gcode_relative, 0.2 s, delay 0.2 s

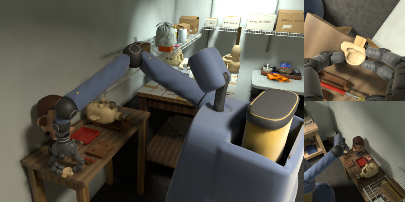R 641 297 3, 0 0 -100, 72 70 0, 38, tips 0 -31 159, 15 32 160, -15 27 159. Base. Camera -248 813 813, 55 -73 -41, -79 -61 3

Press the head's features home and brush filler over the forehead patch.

G91 G1 X0.7 Y-2.0 Z4.3 A0.0 B0.0 C0.0 S23.1
